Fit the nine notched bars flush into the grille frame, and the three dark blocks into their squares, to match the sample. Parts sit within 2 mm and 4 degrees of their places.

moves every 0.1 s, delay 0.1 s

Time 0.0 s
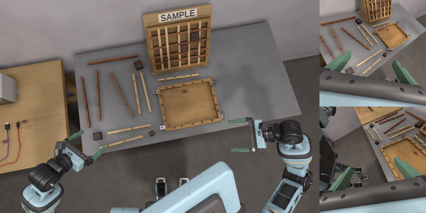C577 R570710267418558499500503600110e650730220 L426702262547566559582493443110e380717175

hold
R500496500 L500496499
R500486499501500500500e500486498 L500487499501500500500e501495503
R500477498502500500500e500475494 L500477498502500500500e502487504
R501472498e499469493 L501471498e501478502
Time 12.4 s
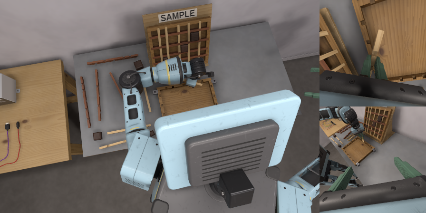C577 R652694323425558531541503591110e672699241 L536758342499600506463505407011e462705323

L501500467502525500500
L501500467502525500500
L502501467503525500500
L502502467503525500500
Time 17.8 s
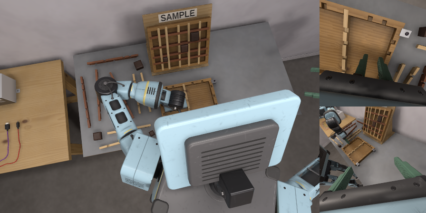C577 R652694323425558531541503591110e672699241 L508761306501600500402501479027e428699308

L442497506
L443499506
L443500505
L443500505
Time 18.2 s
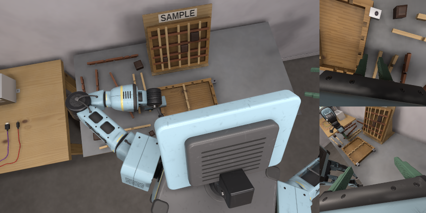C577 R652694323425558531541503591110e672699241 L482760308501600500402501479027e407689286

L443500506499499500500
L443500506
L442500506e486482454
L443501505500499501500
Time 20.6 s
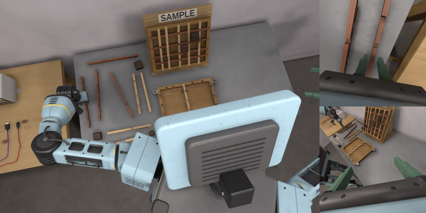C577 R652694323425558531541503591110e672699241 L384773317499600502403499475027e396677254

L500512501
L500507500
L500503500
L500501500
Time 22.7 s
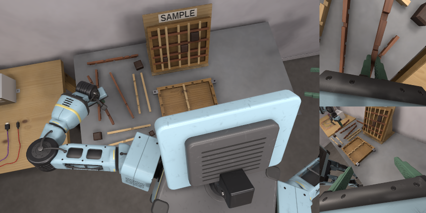C577 R652694323425558531541503591110e671699241 L420757315502600501417502444011e396673249

L560499496500483498500
L560498497500483497500
L559500496500483497500
L559500496501483498500
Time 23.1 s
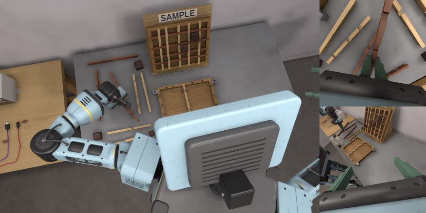C577 R652694323425558531541503591110e671699241 L447757314505600502435505425011e397677260

L560500496501484498500
L559500497501484498500
L560500497501483498500
L560500497501483498500
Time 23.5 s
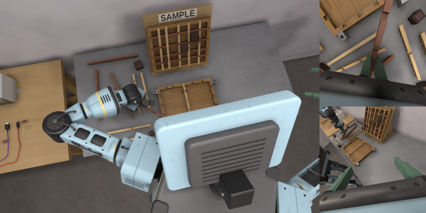C577 R652694323425558531541503591110e671699241 L474757313507600505455508411011e404686281

L559500497501483498500e535522554
L559501497501483497500e543521553
L559501497502483498500e549522550
L559502497502483498500e557523546
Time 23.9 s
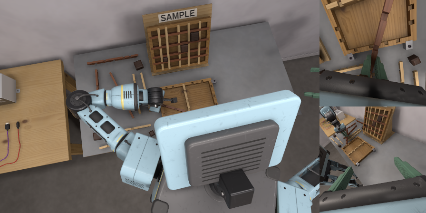C577 R652694323425558531541503591110e672699241 L500757312508599508480510403011e423696305

L559502497502483498500e561521539
L558505496502483498500e564522532
L558505497502484498500e565520525
L551508497501486498500e558518516
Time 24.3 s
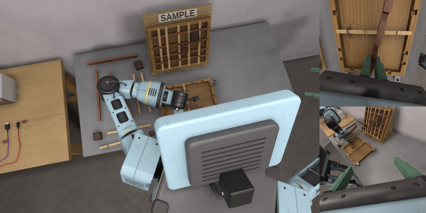C577 R652694323425558531541503591110e672699241 L527759311508599513506513401011e451705320

L542510497502488499500e547515508
L527512498502492499500e531512502
L512513499
L502511500
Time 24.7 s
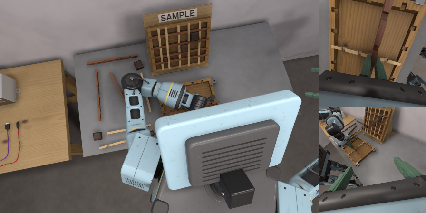C577 R652694323425558531541503591110e671699241 L542764310507598516521514403011e465711322

hold
hold
hold
L500504500499499501500
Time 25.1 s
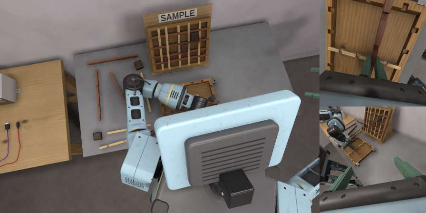C577 R652694323425558531541503591110e671699241 L542766310507598516521514403011e465712321

L500508501
L500508500499500500500
L500506500
L498504500500500501500
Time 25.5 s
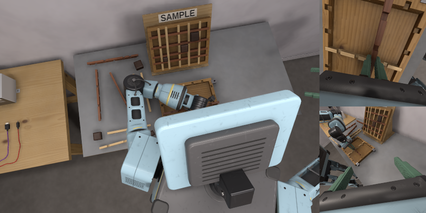C577 R652694323425558531541503591110e671699241 L542768310506599515521513403011e465713321

L497504500500500502500
L499506500499500504500
L499510499499500506500
L499510499499500506500
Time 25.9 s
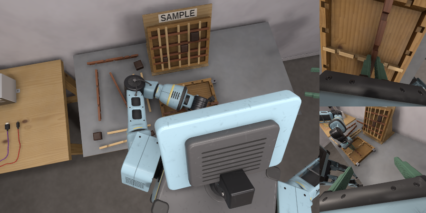C577 R652694323425558531541503591110e672699241 L542771310502599514521513403011e467714321

L499510499499500505500
L499509500
L500507499
L500503498
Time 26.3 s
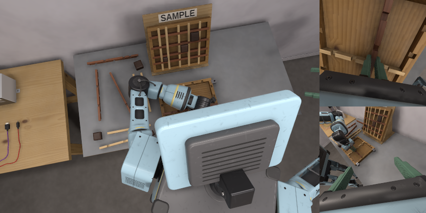C577 R652694323425558531541503591110e671699241 L542775310496599513520513403011e470715321

L500501498499499500500
L500501498497499500500
L500502498495499499500
L500503498493500499500
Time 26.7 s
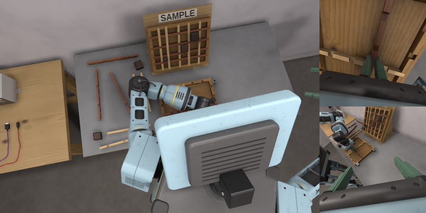C577 R652694323425558531541503591110e671699241 L542776310497599510520511403011e470716321

L500504498492500499500
L500505498493500499500
L500505499495499499500
hold
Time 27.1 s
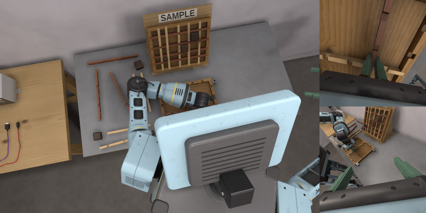C577 R652694323425558531541503591110e671699241 L542777309498600500520500402011e468717320

hold
L499501499500500500500
hold
hold
L500500500
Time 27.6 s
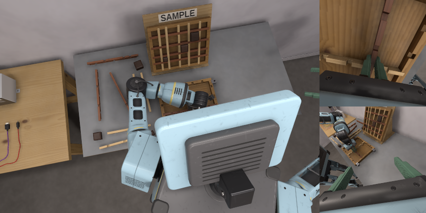C577 R652694323425558531541503591110e671699241 L542778309499600499520499402011e467717320

hold
hold
hold
L500500500500500500516
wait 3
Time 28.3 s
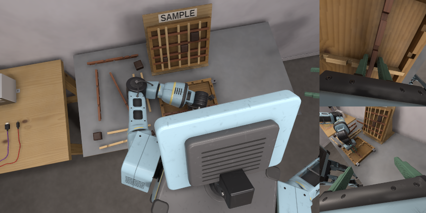C577 R652694323425558531541503591110e671699241 L542778309499600499520499402027e467717320

L500499500
L500494500
L499486500
L491475502500504500500
L480466505500510501500
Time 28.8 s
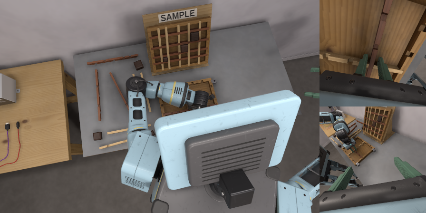C577 R652694323425558531541503591110e671699241 L542773309499600499519499402027e466713321

L468470510500517501500
L458480512499523500500
L454488514499525500500
L453493515500526500500
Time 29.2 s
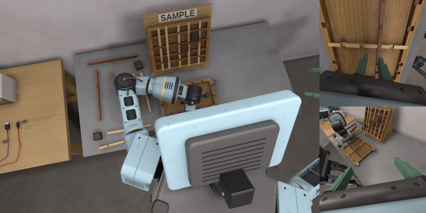C577 R652694323425558531541503591110e671699241 L527761314499600500491500400027e448704319

L453497514500526500500
L453499514499526500500
L453500515499526501500
L453500515500526501500
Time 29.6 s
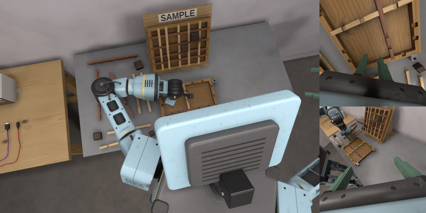C577 R652694323425558531541503591110e671699241 L505760320499600500453500412027e428698309

L454501515500526500500
L453501514499526500500
L453502514499526500500
L454504514500526500500
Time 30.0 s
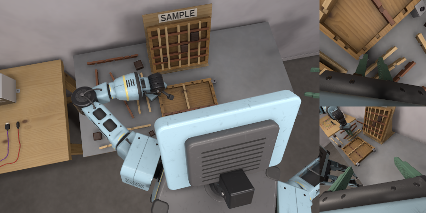C577 R652694323425558531541503591110e671699241 L484760326499600500422499437027e414692295

L454506515500526500500
L455508514500525500500
L463513512500521500500
L473518508500515500500
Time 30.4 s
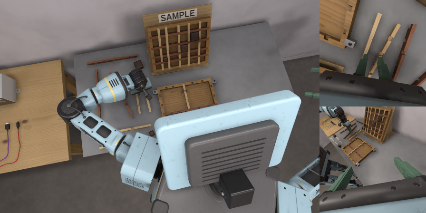C577 R652694323425558531541503591110e671699241 L464763332500600500405500470027e407688285

L485517505500508500500
L495513502500503500500
L500508500
hold
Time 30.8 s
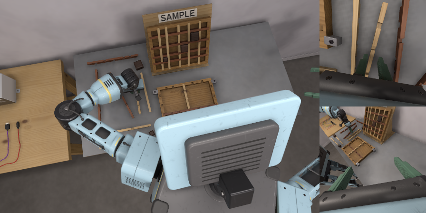C577 R652694323425558531541503591110e671699241 L459770334500600500402500481027e406689285

hold
hold
L501505500
L502511500
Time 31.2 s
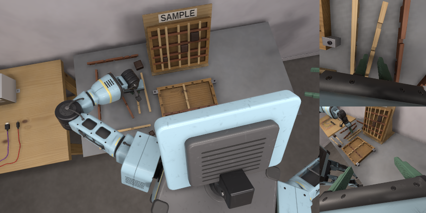C577 R652694323425558531541503591110e671699241 L459771334500600500402500481027e406689285

L502515500
L501515500
L500512500
L500508500
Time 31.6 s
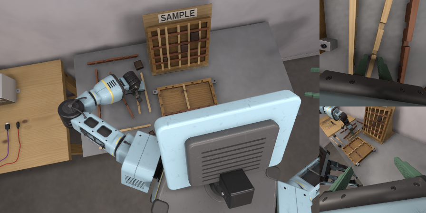C577 R652694323425558531541503591110e671699241 L459777334500600500402500481027e408691287

hold
L500501500
hold
hold
L500500500500500500473
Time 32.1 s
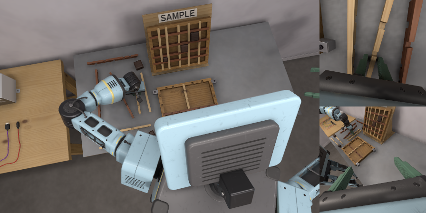C577 R652694323425558531541503591110e671699241 L459778334500600500402500481027e408692287

hold
hold
hold
L500498500
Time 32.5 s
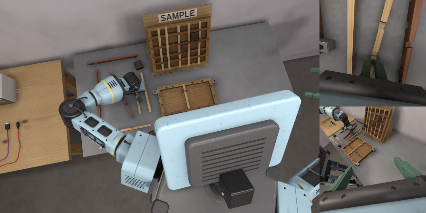C577 R652694323425558531541503591110e671699241 L459778334500600500402500481011e408692287

L500491500
L501481500500499500500
L507469499500494500500
L516463498500487500500
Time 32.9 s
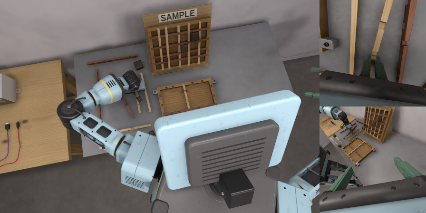C577 R652694323425558531541503591110e671699241 L461770334500600500403500477011e407689285

L523469497499480501500e506496510
L528480496498475501500
L531487496499473501500
L531492495499473501500
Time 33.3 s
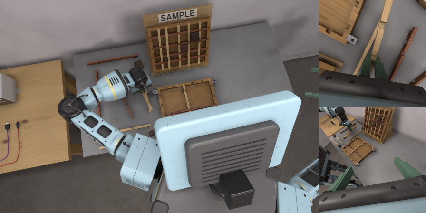C577 R652694323425558531541503591110e671699241 L472760332499600499417498444011e411689291

L531493496499474500500
L531495496498473500500
L531496496498473500500
L531497496499473500500e518504519
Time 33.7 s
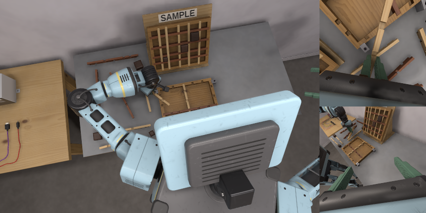C577 R652694323425558531541503591110e671699241 L486758330500600496446496416011e418693300

L531499496499473499500e519504518
L532499496499473499500e519506517
L532499495499473499500e520507516
L531500496499473499500e521507515
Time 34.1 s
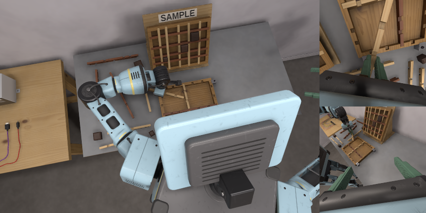C577 R652694323425558531541503591110e671699241 L500757329503600494485495401011e427695308

L531501496499473499500e521507514
L532500496499473499500
L532499496500473498500
L531500497500473498500
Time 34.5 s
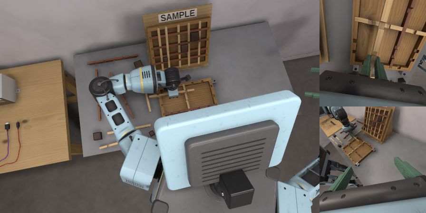C577 R652694323425558531541503591110e671699241 L515757327507600495526493404011e436698314

L531500497499473498500
L532500496499473499500
L532501496500473499500
L531501497501473498500
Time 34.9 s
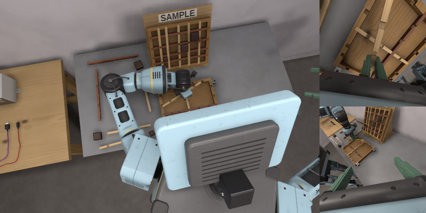C577 R652694323425558531541503591110e671699241 L529757326510599497562491422011e447702319

L531501497500473498500e525505508
L531501497500473498500
L531502497501473498500
L531502497501473498500
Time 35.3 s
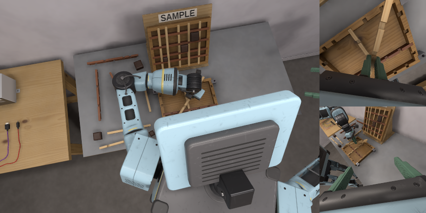C577 R652694323425558531541503591110e671699241 L542758325513599502588490454011e459705322

L531503497501473498500
L531504497501473498500
L530506497501474498500
L529507497501475498500
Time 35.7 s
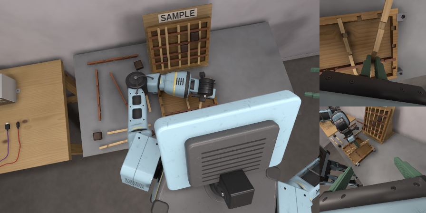C577 R652694323425558531541503591110e671699241 L556760324513599509599487493011e473710323

L525510498501478499500
L519512498501483499500
L510513499501491499500
L502512500
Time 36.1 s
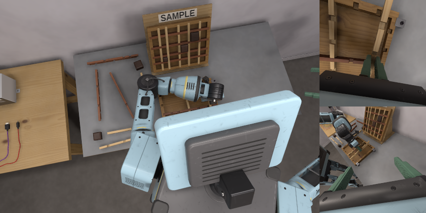C577 R652694323425558531541503591110e671699241 L565765323511598513597486518011e482714322

L499507500500500500500
hold
hold
L501503500499500500500
L502506501
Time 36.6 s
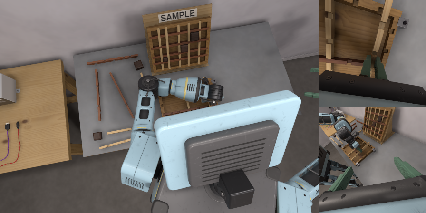C577 R652694323425558531541503591110e671699241 L564767323511598513597486518011e482715321

L501507501
L501506499499500500500
L500505498
L500503497498500500500
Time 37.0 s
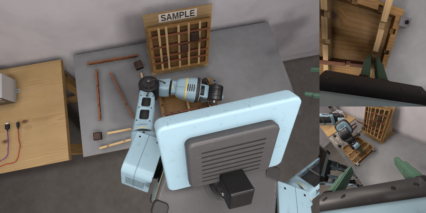C577 R652694323425558531541503591110e671699241 L565770323511599512597487518011e482717320

L500504498496500499500
L500506499494500499500
L500508500494500499500
L500508500495500499500
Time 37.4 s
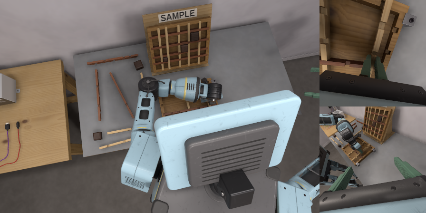C577 R652694323425558531541503591110e671699241 L565772323512599505597487519011e482718320

L499507500
L499505500
L498503500500500500500
L498501500e498497502
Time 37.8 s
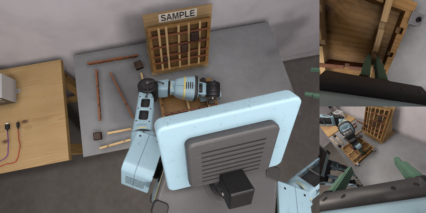C577 R652694323425558531541503591110e671699241 L565775323513599502597486520011e481719319

L498502500499500502500
L498502500499500505500
L498503500499500508500
L499504500499500508500
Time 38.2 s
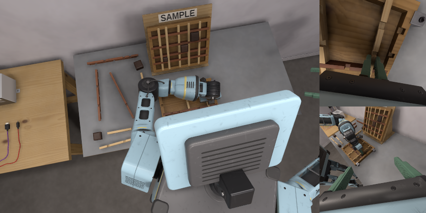C577 R652694323425558531541503591110e671699241 L564776323509600501598491520011e484718320

L499504500499500507500
L500504500499500505500
hold
hold
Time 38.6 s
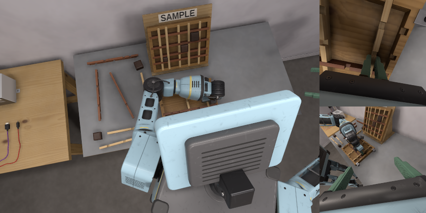C577 R652694323425558531541503591110e671699241 L564777323499600499598501520011e488717320

hold
L500501500500499500516
hold
L500501500500500500500
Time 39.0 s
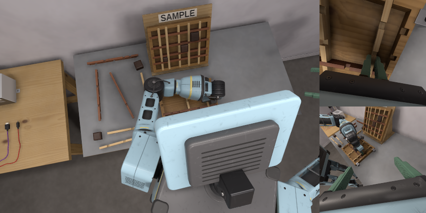C577 R652694323425558531541503591110e671699241 L564778323499600499598501520025e488718320

hold
L500495500
L500486500
L493477503501496500500
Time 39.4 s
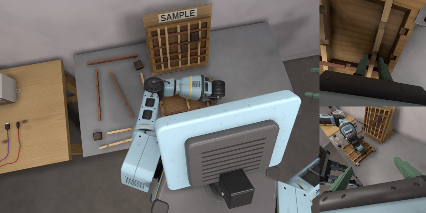C577 R652694323425558531541503591110e671699241 L564775323500600499598501520027e488717320

L481471509503489501500
L468472515505482502500
L458480519506478502500
L451488522506476503500
